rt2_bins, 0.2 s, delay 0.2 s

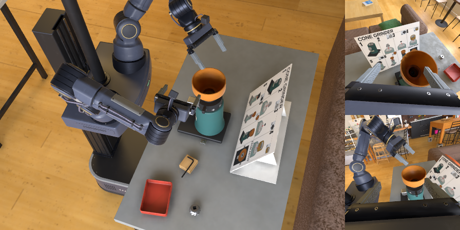R 435 -195 440, 4 92 -39, 99 -8 -9, 110. L 492 30 388, 61 -35 -71, -50 -87 0, 110. Base. Camera 714 -918 1503, -22 50 -84, 96 28 -9

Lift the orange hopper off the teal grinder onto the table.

0 128 128 128 128 128 128 0 131 127 123 128 128 128 93 128 128 128
